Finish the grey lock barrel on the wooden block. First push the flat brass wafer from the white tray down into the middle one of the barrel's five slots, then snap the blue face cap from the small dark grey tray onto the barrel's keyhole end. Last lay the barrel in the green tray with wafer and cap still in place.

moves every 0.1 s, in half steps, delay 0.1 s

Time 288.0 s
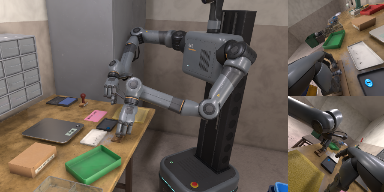C521 R464613515497593462493462408071t517487622i529605624m506543575r487540567e490542633 L480631466483598504501496600013t518474608i526433609m506456575r487460566e576603480

Li500505500
Li500505500
Li500505500
Lt500499500i500505500
Lt500498500i500505500
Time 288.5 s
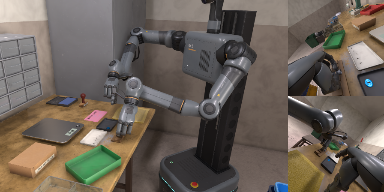C521 R464613515497593462493462408071t517487622i529605624m506543575r487540567e490542633 L480630466483598504501496600003t518469608i525442609m506456575r487460566e576603479

Lt500497500i500505500
Lt500496500i500505500
Lt500499499i500501499
Lt500497498i500503497m500500498r500500498
Li500504497m500500497r500500497
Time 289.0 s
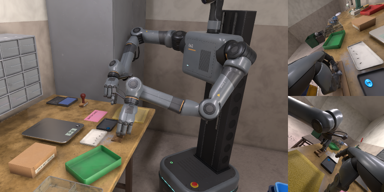C521 R464613515497593462493462408071t517487622i529605624m506543575r487540567e490542633 L480630466483598504501496600000t517468608i525445610m506456575r487460566e576603479

Lt501495498i500505497m500500497r500500497
Lm500500497r500500497
Lm500500497r500500497
Lm500500497r500500497
hold
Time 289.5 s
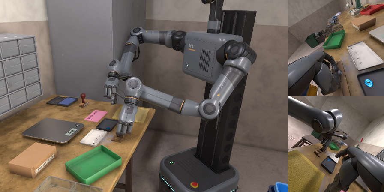C521 R464613515497593462493462408071t517487622i529605624m506543575r487540567e490542633 L480631466483598504501496600001t517468608i525445609m506456569r487460561e576603479

Lm500500497r500499498
hold
L500496500e500496492
L498494500m500500498r500499499e498492486
L494496502e494488488
L490500502e490488492
